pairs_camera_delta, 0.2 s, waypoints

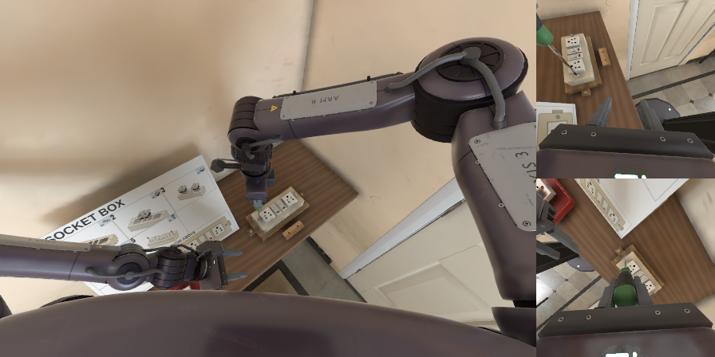R -30 52 647, 0 55 84, -5 -84 55, 29. L -79 237 645, 63 24 74, 27 82 -50, 49. Base. Head 4 57. Camera 781, 0 -55 -84

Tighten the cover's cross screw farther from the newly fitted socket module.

R: position x=+1 y=+0 z=-1 rotation rx=+0.5 ry=-15.3 rz=-23.4 grip=-29 | L: position x=+0 y=-1 z=+0 | base forward=+0 left=+0 turn_left=+0.0
